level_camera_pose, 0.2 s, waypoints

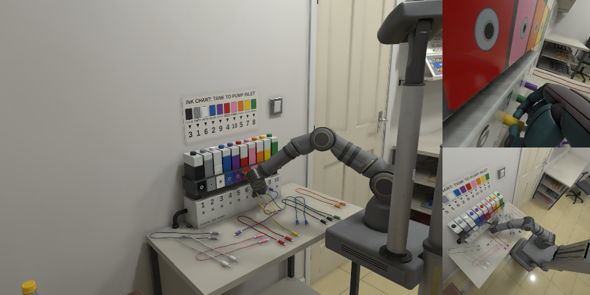R 135 630 1413, -32 84 44, 80 0 59, 1, tips 12 30 90, 15 49 93, 5 38 53. Base. Camera 696, -1 26 96, 100 5 0
R534657603468584544580500559001t500500500i500500500m500500500 B500500500

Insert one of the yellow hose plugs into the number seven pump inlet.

R532658603467584543580500560000t507520487i506478482
